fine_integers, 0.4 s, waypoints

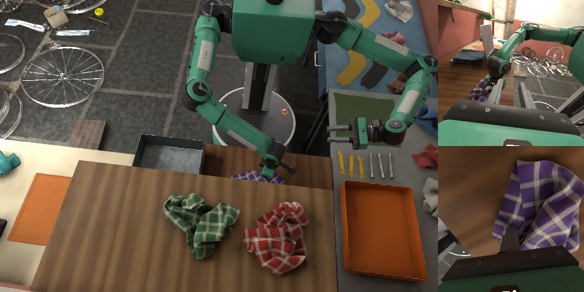R 613 67 13, 1 0 -100, 97 -25 1, 0. L 545 260 292, 1 -96 -27, -100 0 0, 35. Base. Camera 1162 -67 1277, -46 -7 -88, -13 99 -1
61282,6703,1341,24811,19242,102,0,54450,25962,29160,14071,-14061,10754,3485,0,0,0

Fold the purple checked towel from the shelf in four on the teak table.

57566,6624,1146,24818,19238,90,60,54441,25955,29181,14071,-14063,10757,3485,-15,4,1
